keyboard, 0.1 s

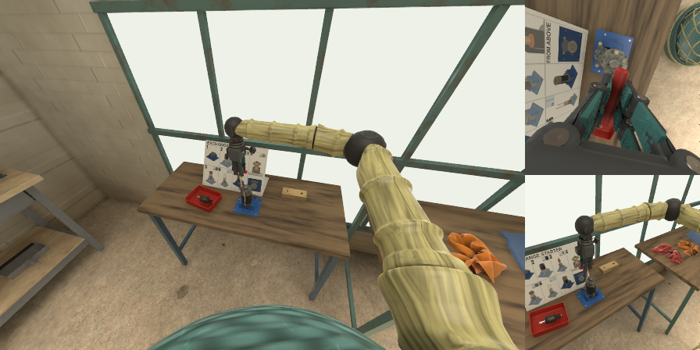R -115 548 681, 0 100 0, -31 0 -95, 14. Camera 823, 0 64 76, 100 0 0

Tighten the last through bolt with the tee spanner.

> q11 x14
